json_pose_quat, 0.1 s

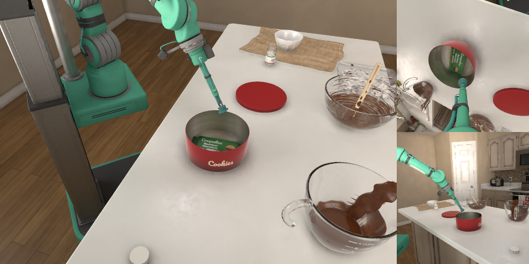R 315 -486 108, 24 -47 -85, 29 87 -40, 40. Camera -87 -1115 663, 34 68 -65, 90 -45 0
{"arm": {"position": [0.315, -0.486, 0.108], "rotation": [0.156, 0.115, 0.954, -0.228], "gripper": 0.040}}

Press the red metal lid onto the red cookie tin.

{"arm": {"position": [0.352, -0.470, 0.120], "rotation": [0.220, 0.110, 0.929, -0.275]}}
